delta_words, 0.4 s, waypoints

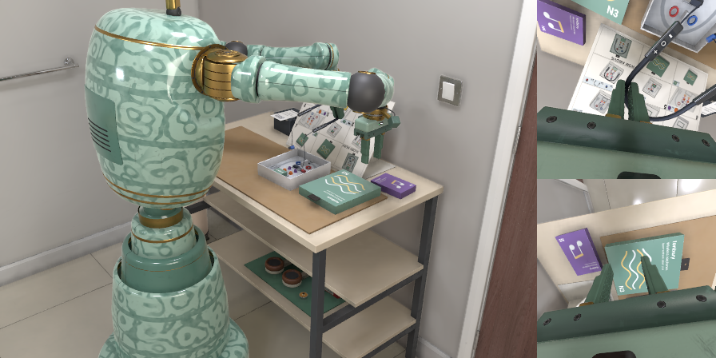R 286 693 1498, 0 100 -1, -75 0 -66, 43. L 211 636 1688, 28 93 25, -74 4 67, 7. Base. Camera 844, 0 45 89, 100 1 0

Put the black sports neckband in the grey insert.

R right 0 L left 61 down 33 away 19 tipaway 12 ccw 11 tipleft 3 close 2
